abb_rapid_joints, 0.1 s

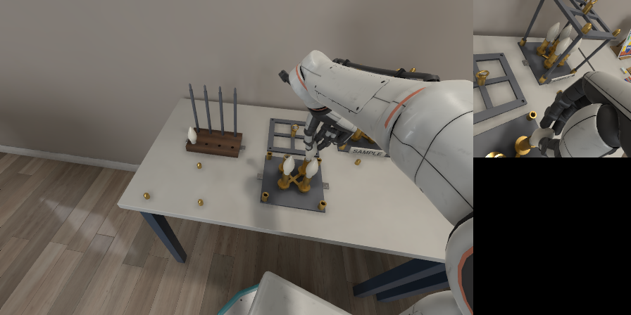R joints -31 2 107 -54 73 63, 552 183 993, -6 7 -100, 78 -62 -9, 13, tips 21 50 176, 34 83 178, 9 85 178, -14 61 80, -31 59 72. Torso joints 424. Base. Head 27 49. Camera 10 192 1487, 58 29 -76, 45 -89 0
MoveAbsJ [-30.6,2.4,107.3,-54.0,72.7,63.4], vmax, fine, tool0;
g_MoveTo 12.7;
Set_thumb [21.4,50.2,176.1];
Set_index [34.2,82.9,177.8];
Set_middle [8.5,85.4,177.7];
Set_ring [-14.2,61.2,79.6];
Set_little [-31.2,59.5,72.3];
Set_torso [424.4];
Set_base [0.0,0.0,0.0];
Set_head [26.6,49.3];

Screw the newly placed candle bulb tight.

MoveAbsJ [-32.5,10.2,97.8,-60.1,92.9,76.5], vmax, fine, tool0;
g_MoveTo 0.0;
Set_thumb [23.0,63.2,172.0];
Set_index [32.7,76.5,175.7];
Set_middle [8.9,77.6,174.8];
Set_ring [-14.4,61.6,79.3];
Set_little [-30.6,59.4,72.4];
